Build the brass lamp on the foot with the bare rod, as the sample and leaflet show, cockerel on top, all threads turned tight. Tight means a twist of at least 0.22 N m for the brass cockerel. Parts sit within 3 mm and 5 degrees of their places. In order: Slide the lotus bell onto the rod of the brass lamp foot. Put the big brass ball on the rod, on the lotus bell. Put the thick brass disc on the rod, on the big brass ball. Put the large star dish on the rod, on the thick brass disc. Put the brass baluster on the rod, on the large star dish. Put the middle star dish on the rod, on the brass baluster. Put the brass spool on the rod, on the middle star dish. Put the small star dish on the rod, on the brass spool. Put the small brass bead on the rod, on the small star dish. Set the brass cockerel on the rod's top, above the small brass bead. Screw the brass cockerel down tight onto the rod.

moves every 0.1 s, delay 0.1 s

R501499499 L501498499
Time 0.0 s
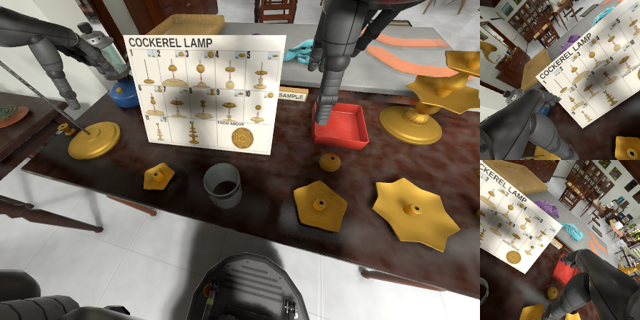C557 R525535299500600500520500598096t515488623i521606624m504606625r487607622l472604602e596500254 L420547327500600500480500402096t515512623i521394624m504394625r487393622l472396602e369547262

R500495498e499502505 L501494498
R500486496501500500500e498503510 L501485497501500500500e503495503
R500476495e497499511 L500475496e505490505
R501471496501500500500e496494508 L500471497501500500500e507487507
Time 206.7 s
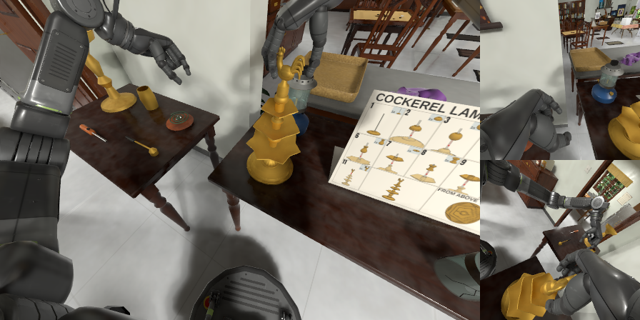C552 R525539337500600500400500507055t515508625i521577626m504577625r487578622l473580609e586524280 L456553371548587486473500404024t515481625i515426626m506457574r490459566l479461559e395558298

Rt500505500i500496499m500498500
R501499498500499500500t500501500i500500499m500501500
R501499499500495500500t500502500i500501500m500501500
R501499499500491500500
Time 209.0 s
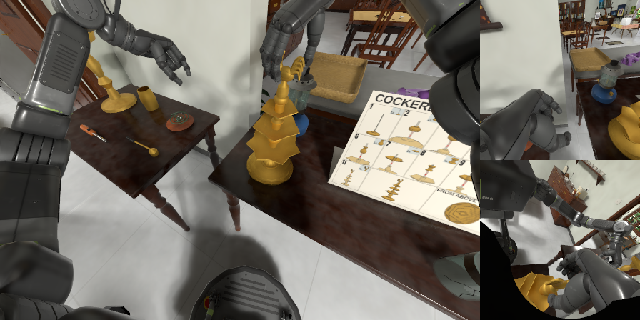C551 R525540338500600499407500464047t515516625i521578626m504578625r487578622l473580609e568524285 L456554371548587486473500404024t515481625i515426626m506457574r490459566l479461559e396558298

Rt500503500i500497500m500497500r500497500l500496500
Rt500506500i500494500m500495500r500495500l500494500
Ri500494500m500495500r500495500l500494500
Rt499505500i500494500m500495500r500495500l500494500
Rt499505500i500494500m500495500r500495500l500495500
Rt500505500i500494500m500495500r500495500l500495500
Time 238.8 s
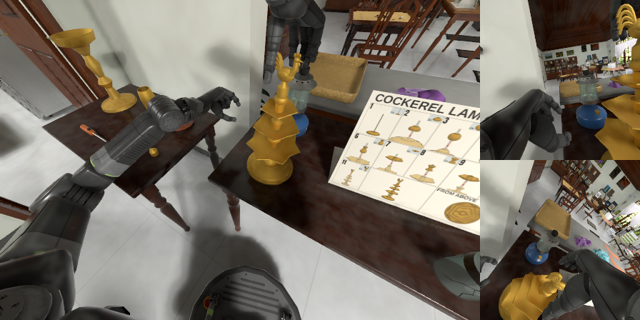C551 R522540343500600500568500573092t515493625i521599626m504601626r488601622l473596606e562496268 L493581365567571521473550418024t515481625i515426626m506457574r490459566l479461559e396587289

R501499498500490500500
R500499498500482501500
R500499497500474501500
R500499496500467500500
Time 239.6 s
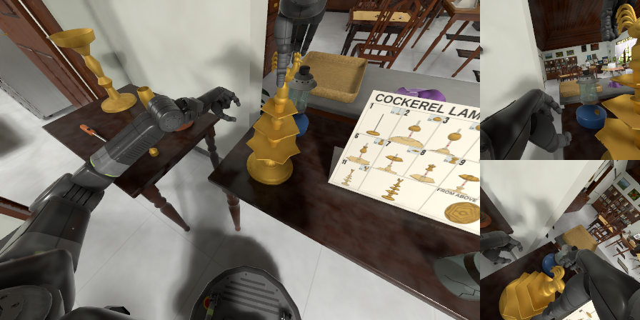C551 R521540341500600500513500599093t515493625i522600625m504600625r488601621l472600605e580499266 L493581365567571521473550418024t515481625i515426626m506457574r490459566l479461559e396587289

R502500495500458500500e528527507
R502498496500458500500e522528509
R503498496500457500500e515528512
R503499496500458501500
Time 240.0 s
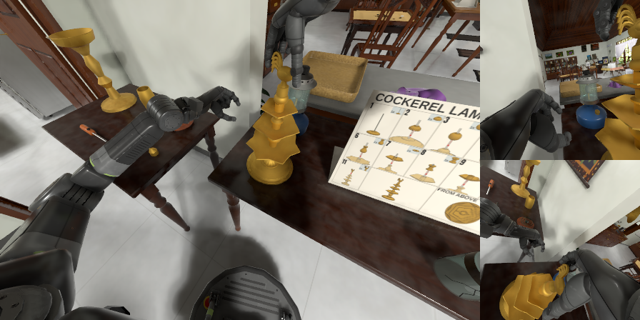C551 R522540340501600500457501590093t515493625i522600625m504600625r488601621l472600605e591508268 L493581365567571521473550418024t515481625i515426626m506457574r490459566l479461559e396587289

R503500496500458501500
R504500496500458500500
R504499497500457500500
R504499497500457500500e477515519
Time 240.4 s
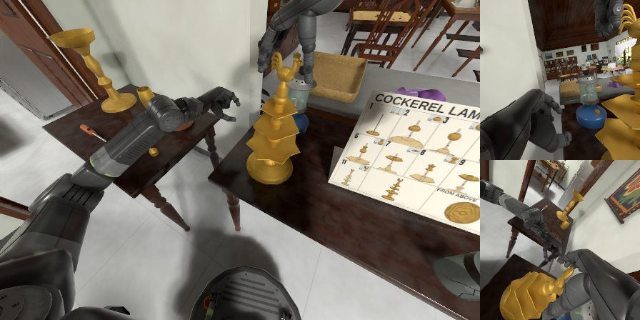C551 R522540339500600500415500553093t515493625i522600625m504600625r488601621l472600605e592519274 L493581365567571521473550418024t515481625i515426626m506457574r490459566l479461559e396587289

R504499498500457500500e468509519
R503499498501460500500e464505518
R503499499500465500500
R503499499500471500500
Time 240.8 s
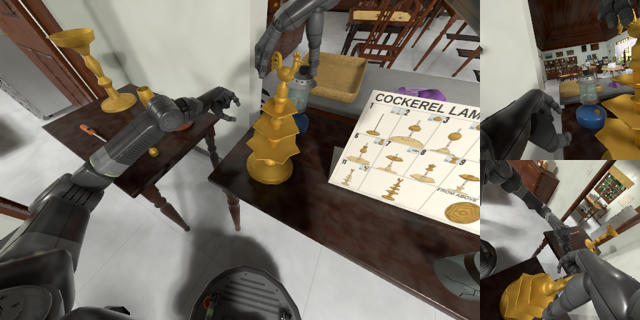C551 R524540338500600500400500499093t515493625i522600625m504600625r488601621l472600605e582524281 L493581365567571521473550418024t515481625i515426626m506457574r490459566l479461559e396587289

R503499498500477500500
R502500498500485500500
R502499498500493499500
hold
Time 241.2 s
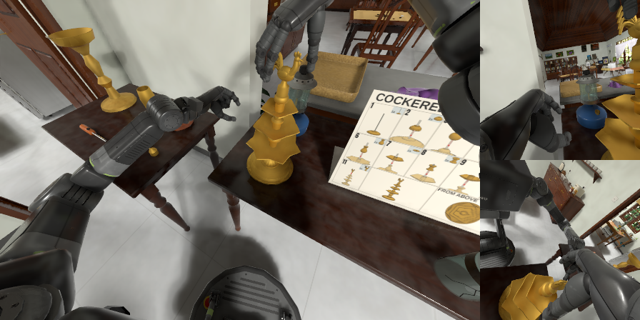C552 R525539338499600500405499468093t515493625i522600625m504600625r488601621l472600605e570523285 L493581365567571521473550418024t515481625i515426626m506457574r490459566l479461559e396587289

R501499498
hold
Rt500502500i499495500m500497500r500496500l500498501
Rt500504500i499493500m500494500r500494500l500496502
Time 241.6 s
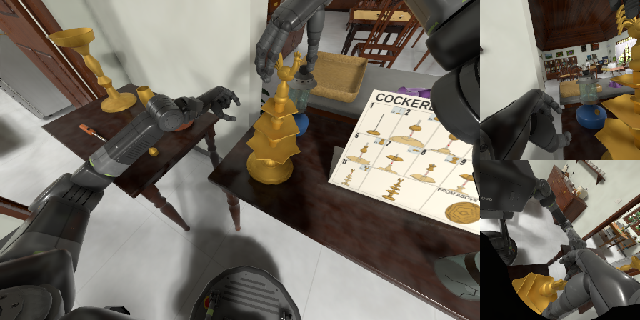C551 R525539338500600500406500465093t515493625i522600625m504600625r488601621l472600605e568523285 L493581365567571521473550418024t515481625i515426626m506457574r490459566l479461559e396587289

Ri500493500r500494500
Rt500504499i500494500m500494500r500494500l500496502
Rt500504499i500493500m500495500r500494500l500496502
Rt500504500i500493500m500495500r500494500l500496502
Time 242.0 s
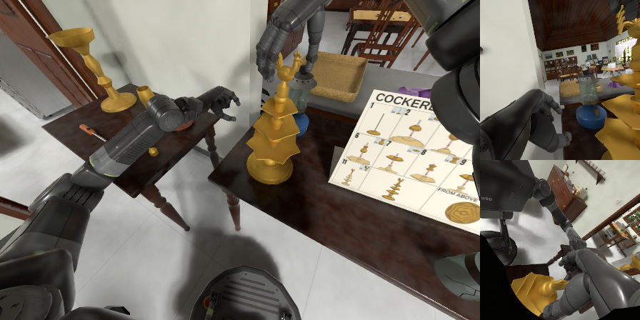C551 R525540338500600500406500465080t515498624i521592625m504594625r488594621l472596607e568523285 L493581365567571521473550418024t515481625i515426626m506457574r490459566l479461559e396587289

Rt500506500i500494500m500495500r500494500l500496502
Rt500507500i500494500m500495500r500494500l500496501
Ri500494500m500495500r500494500l500495501
Rt500506500i500494500m500495500r500495500l500495500
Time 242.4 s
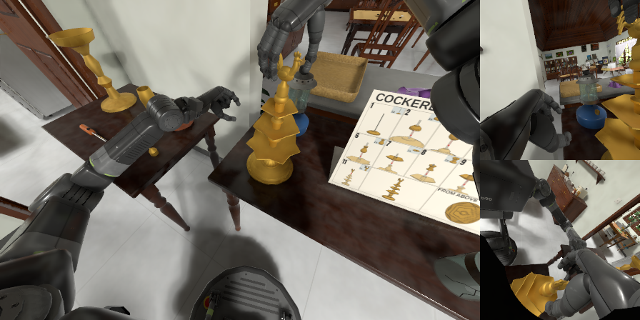C551 R525540338500600500406500465066t515504624i521583625m504588625r488586621l472590609e568523285 L493581365567571521473550418024t515481625i515426626m506457574r490459566l479461559e396587289

Rt500506500i500495500m500495500r500495500l500495500
Rt500506500i500495500m500495500r500495500l500496500
Rt500505500i500495500m499495500r500495500l500495500
Rt500505500i500496500m499495500r500495500l500495500
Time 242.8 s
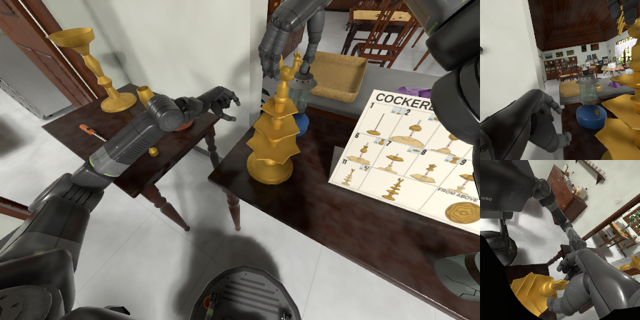C551 R525539338500600500406500465053t515511624i521577625m505581625r488580621l472583609e568523285 L493581365567571521473550418024t515481625i515426626m506457574r490459566l479461559e396587289

Rt500505500i500496500m500495500r500496500l500495500
Rt500504500i500496500m500495500r500496500l500495500
Rt500504500i500496500m500495500r499496500l500495500
Rt500504500i500496500m500495500r499496500l500495500
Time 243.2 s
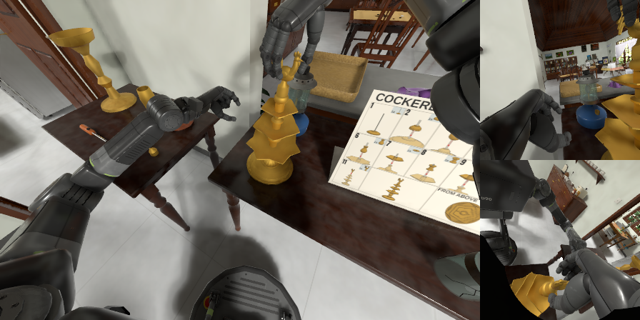C551 R525540338500600500406500465041t515517624i521571625m504575625r488574621l472577609e568523285 L493581365567571521473550418024t515481625i515426626m506457574r490459566l479461559e396587289

Rt500504500i500496500m500495500r500496500l500495500
Rt500504500i500496500m500495500r500496500l501500500
Rt500504500i500496500m500495500r500496500l501501500
Rt500504500i500496500m500495500r500496500
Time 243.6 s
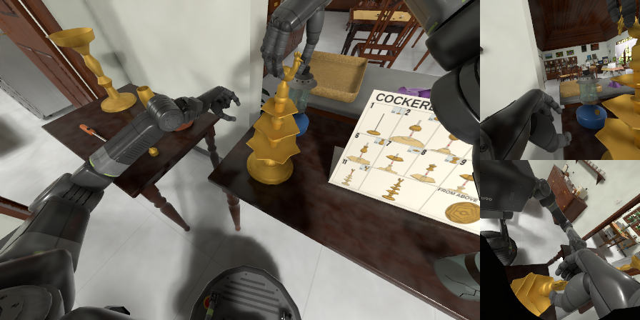C551 R525539338500600500406500465031t515522624i521566625m504569625r487569621l472573609e568523285 L493581365567571521473550418024t515481625i515426626m506457574r490459566l479461559e396587289

Rt500504500i500496500m500495500r500501500
Rt500504500i500496500m500495500r500501500
Rt500504500i500496500m500495500
Rt500499500i500496500m500495500
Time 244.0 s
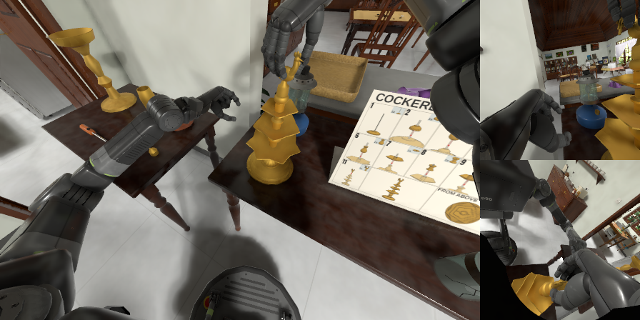C551 R525539338500600500406500465021t515526624i521561625m504563625r487569621l473575609e568523285 L493581365567571521473550418024t515481625i515426626m506457574r490459566l479461559e396587289

Ri500496500m500501500
Ri500496500m500501499
Ri500496500
Ri500496500
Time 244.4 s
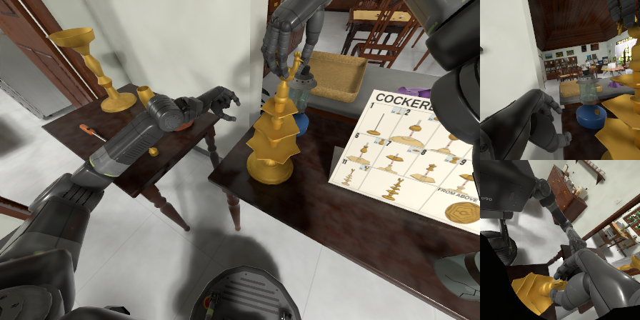C551 R525539338500600500406500465019t515525624i521556625m504562625r487569621l473575609e568523285 L493581365567571521473550418024t515481625i515426626m506457574r490459566l479461559e396587289

Ri500495500
Rt500508499i500497499m500498500r500499500
Rt502520495i499492496m500495499r500498500
Rt503529490i499487493m501493497r500497499l500499500
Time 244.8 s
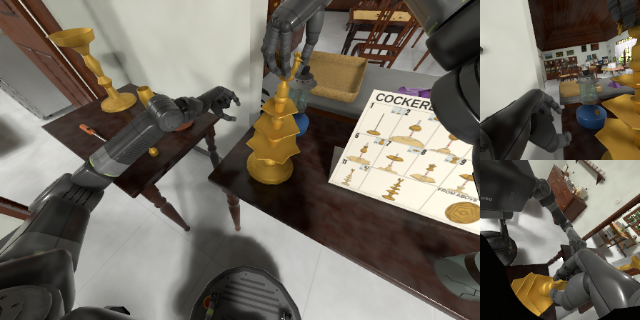C551 R525539338500600500406500465017t515526624i521552626m504562625r487569621l473575609e568523285 L493581365567571521473550418024t515481625i515426626m506457574r490459566l479461559e396587289

Rt503524492i499489494r500496499
Rt503525491i499487494m500493497l500498500
Rt503528489i499485493m500492497r501496499
Rt504530488l500498500
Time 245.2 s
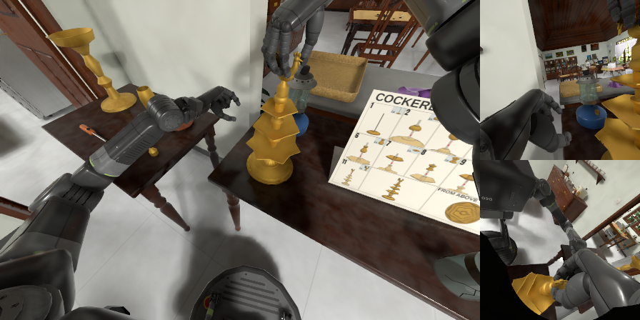C551 R525540338500600500406500465013t515529624i520552624m504561625r487568621l472575609e568523285 L493581365567571521473550418024t515481625i515426626m506457574r490459566l479461559e396587289

Ri501484493l501498500
Ri503484492
R500499500501503500500i503483492
R500499500501506500500
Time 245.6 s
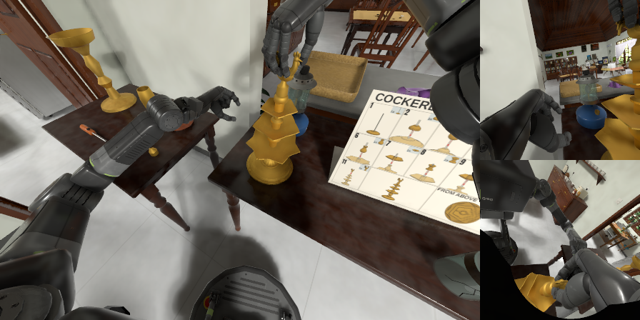C551 R525540338500600499406500465012t514529624i517552624m504560624r488566621l473574609e568523285 L493581365567571521473550418024t515481625i515426626m506457574r490459566l479461559e396587289

R500499499501512501500
R499499499500517501500
R499499499500522500500i502484493l499498500e528499492
R499499499500525500500
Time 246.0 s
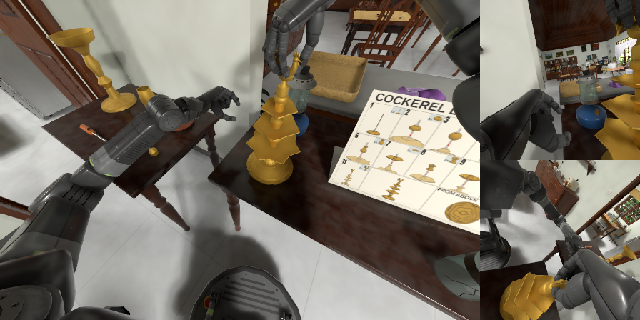C551 R524540338500600500402500480012t514529624i518552624m504560625r488566621l473574609e575524284 L493581365567571521473550418024t515481625i515426626m506457574r490459566l479461559e396587289

R499499499501527500500
R499499500500527501500
R499499501500527501500
R499499501500528501500e519491487
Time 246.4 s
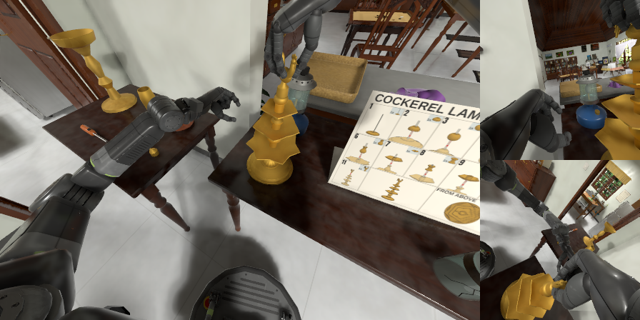C551 R523540338500600499401500514012t513529624i517552624m504560625r488567621l472575609e585524280 L493581365567571521473550418024t515481625i515426626m506457574r490459566l479461559e396587290

R499499501501528500500
R499499501501528500500t507531487r499497499l499497500
R500499501501528500500
R500499502500528500500
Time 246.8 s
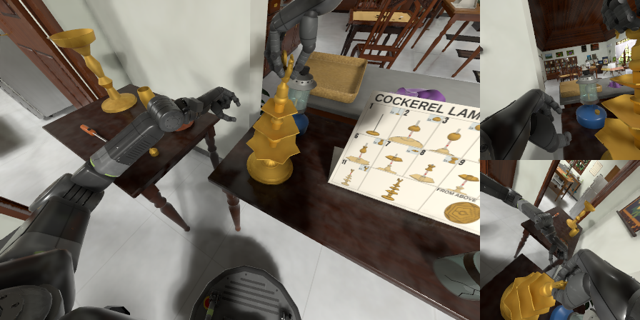C551 R522540338500600500412500547013t513528624i517551624m504560625r488567621l473576609e591520275 L493581365567571521473550418024t515481625i515426626m506457574r490459566l479461559e396587290

R500499502500528500500
R501499502501528500500e502483488
R501499502501528500500
R502499502501529500500t509532487i503487494m500494497r499496499l499496500
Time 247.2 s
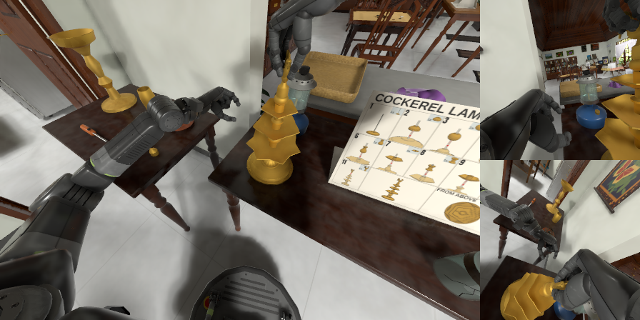C551 R521540339500600500430500572013t512528624i517550624m504560625r488568621l471577609e593515271 L493581365567571521473550418024t515481625i515426626m506457574r490459566l479461559e396587290

R503499503500529500500i502490495m500493497r499495499l501496500e492480491
R503499503500529500500i501499499l502496500
R504499503500528500500t505533487i500506504m500489496l503495500
R507499503500525499500t501523490i499491496m500493498l506495500
